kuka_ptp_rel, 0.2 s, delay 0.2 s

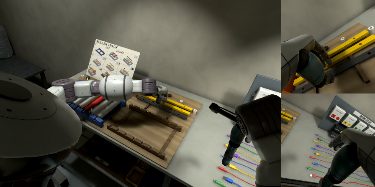R joints 105 59 -45 126 -111 102 -126, 635 -256 320, 0 0 -100, 100 0 0, 119, tips 21 -14 152, 30 130 154, 6 130 155. L joints 95 45 -67 98 31 -75 66, 885 241 66, 18 4 -98, -95 -24 -18, 28, tips 21 -34 153, 30 -82 155, 6 -83 154. Torso joints 413. Base. Camera 128 -288 795, 59 55 -59, 72 -70 6

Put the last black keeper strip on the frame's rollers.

R: PTP_REL {A1 -0.03, A2 0.08, A3 0.05, A4 0.04, A5 0.05, A6 -0.04, A7 -0.01}
L: PTP_REL {A1 -0.96, A2 -0.01, A3 0.08, A4 -0.21, A5 -0.65, A6 0.85, A7 0.49}
L: GRIP(28.7)
